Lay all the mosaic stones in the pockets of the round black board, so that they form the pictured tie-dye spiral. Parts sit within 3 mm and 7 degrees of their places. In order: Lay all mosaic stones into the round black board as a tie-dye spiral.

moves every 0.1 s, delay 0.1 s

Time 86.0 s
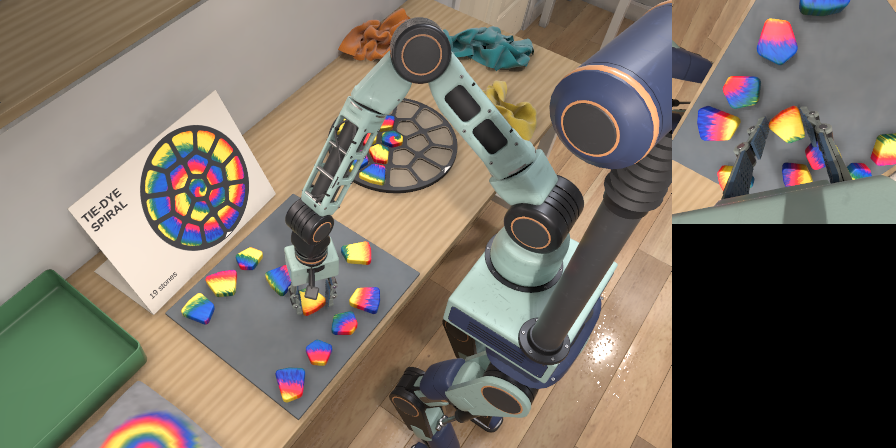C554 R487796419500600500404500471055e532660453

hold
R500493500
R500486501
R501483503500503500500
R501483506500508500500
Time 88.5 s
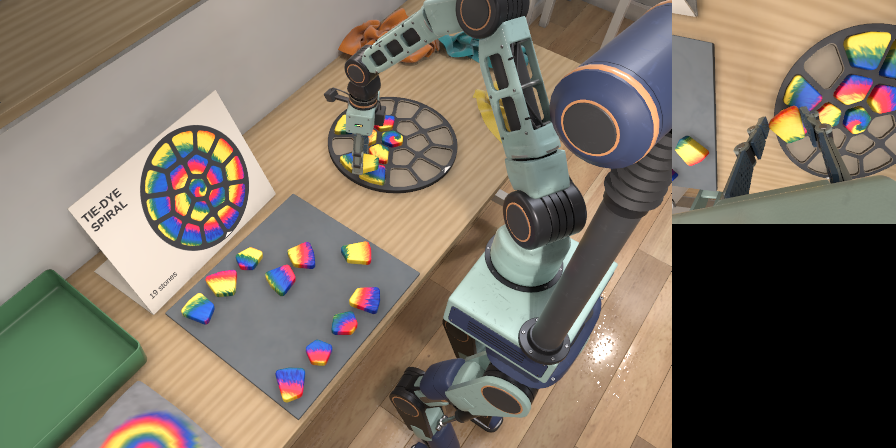C554 R514786514500600499522501598055e563655475

R515501552501530500500
R515500552501530500500
R514500552501530500500
R514500552501531500500
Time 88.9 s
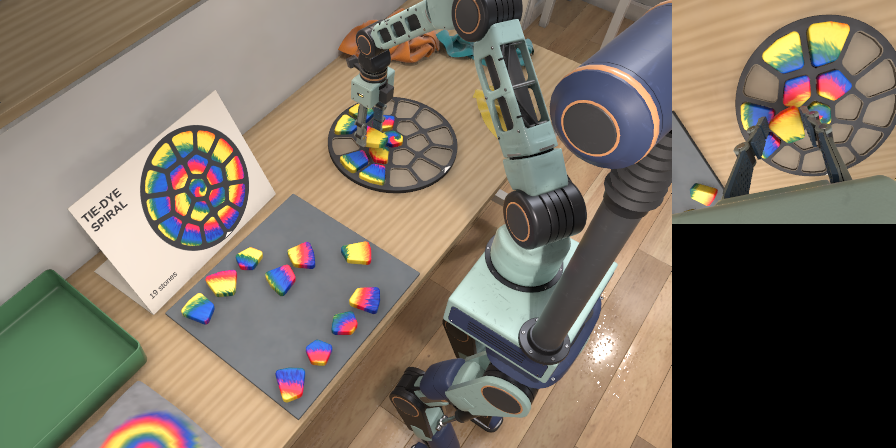C554 R521786536500600499563500578055e564662483

R514500552501531500500
R513500552501530500500
R513502549501530500500
R511503544501530500500
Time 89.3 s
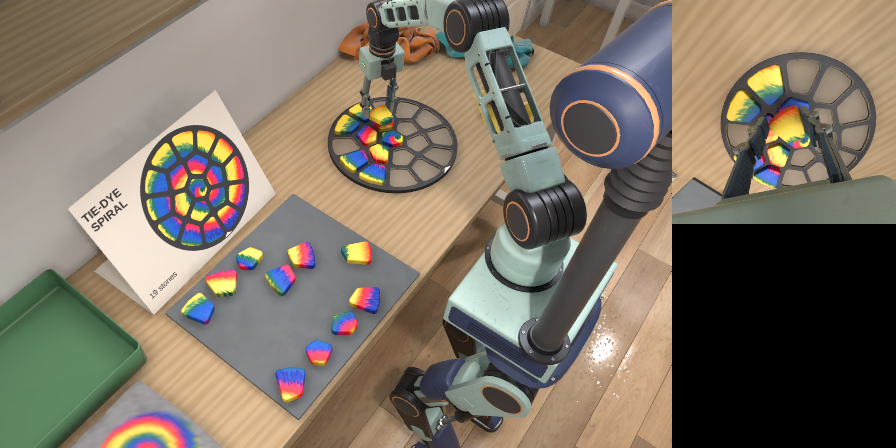C554 R527786562500600499594500535055e562675491

R509504537501528500500
R507506530501526500500
R505507523501522500500
R503506516501517500500
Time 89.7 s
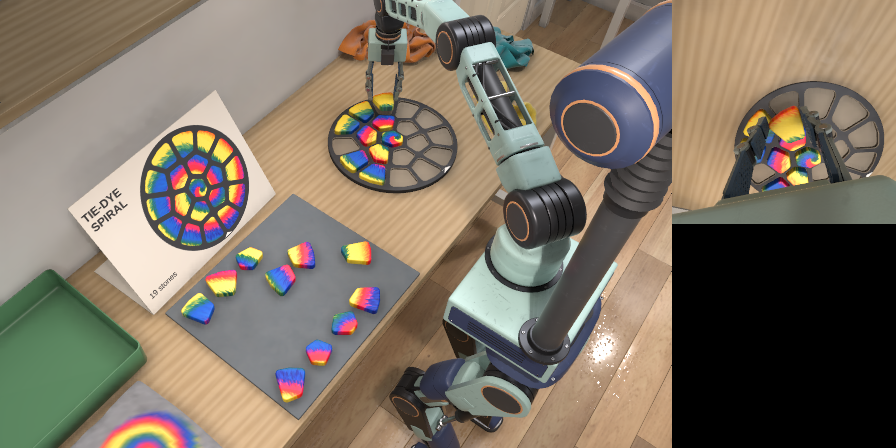C554 R532788577500600499600500494055e561691498

R502504509501511500500
R501503505501505499500
hold
R500501501501500500500
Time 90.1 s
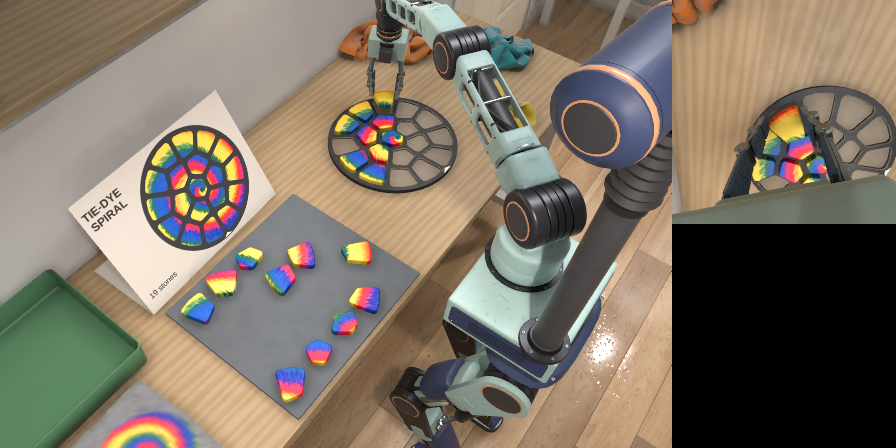C554 R532790580500600500598500479055e561698501

hold
R500499500
hold
hold
hold
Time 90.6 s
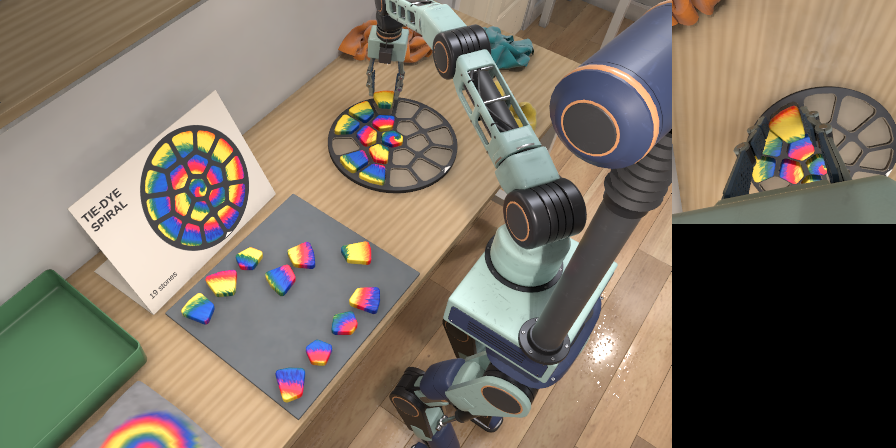C554 R532790581500600500598500479055e561698500

R500505500
R501510500499501500500
R501511500
R500509500500500500500
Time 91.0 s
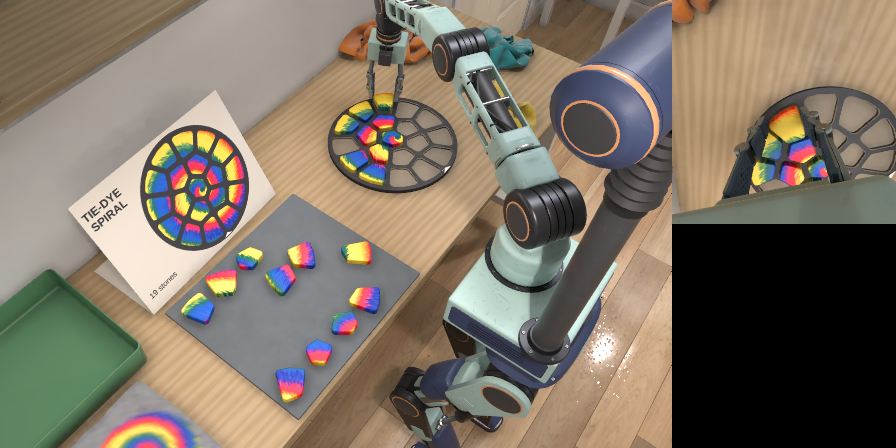C554 R533793581500600499598500479055e561699501

R500507500
R500506499
R500504500
R500502500
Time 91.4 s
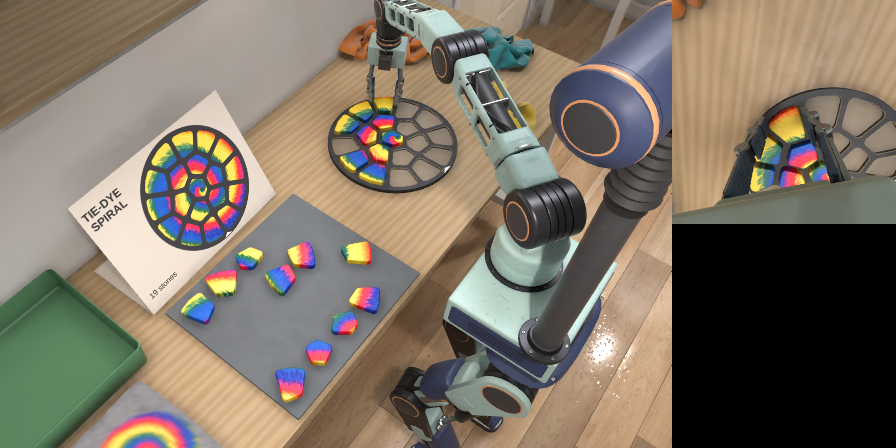C554 R533796580500600500598500479055e561701501

R500501500
R500500500500500500507
hold
hold
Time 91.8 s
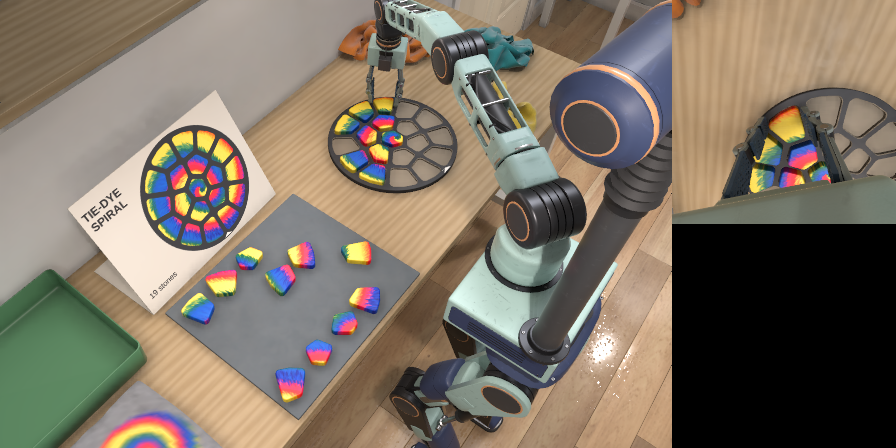C554 R532796581500600500598500479062e560702501

hold
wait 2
R500494500
R500487500
R500484498
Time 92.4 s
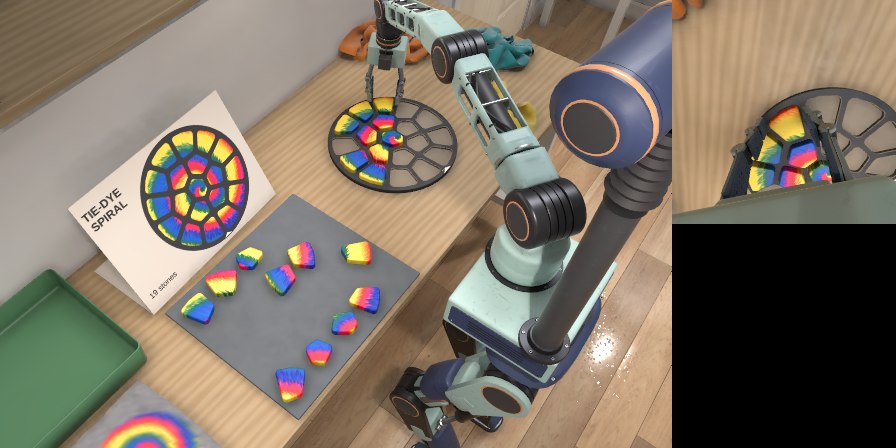C554 R532795581500600500598500479062e560701501

R499484494500498500513
R497485486500496500500
R496488477500495500500
R495491466500494500500
